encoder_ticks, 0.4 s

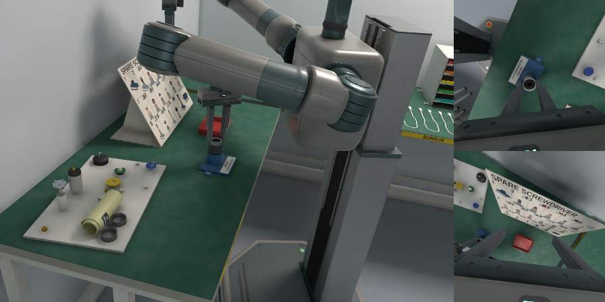R joints 117 60 -90 110 -69 107 -127, 507 -362 326, 0 0 -100, 0 -100 0, 128. L joints 104 0 -102 126 -86 73 53, 340 -81 104, 0 0 -100, 95 32 0, 36. Torso joints 612. Camera 440 1066 701, -10 -87 -49, -99 7 8
3375,2731,1028,3295,1262,3269,601,128,3226,2048,891,3481,1070,2875,2647,36,612

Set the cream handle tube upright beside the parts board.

3375,2730,1028,3294,1262,3269,602,128,3236,2133,912,3498,1091,2876,2557,36,612
